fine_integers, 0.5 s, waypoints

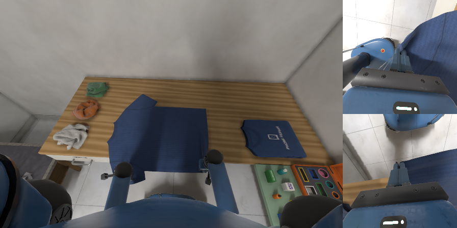R 319 -180 827, 0 0 -100, 0 100 0, 5. L 242 280 827, 0 27 -96, 100 0 0, 4. Base. Head 3 54. Camera 103 4 1682, 58 3 -81, 5 -100 0
31861,-18034,82737,-64,31401,56,467,24211,28034,82740,-20759,-20773,-2841,418,0,0,0,510,9503

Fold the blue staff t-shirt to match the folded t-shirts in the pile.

31869,-18035,82837,-120,31395,-8,600,24156,28032,82864,-20813,-20820,-2756,598,-10,29,0,495,9500
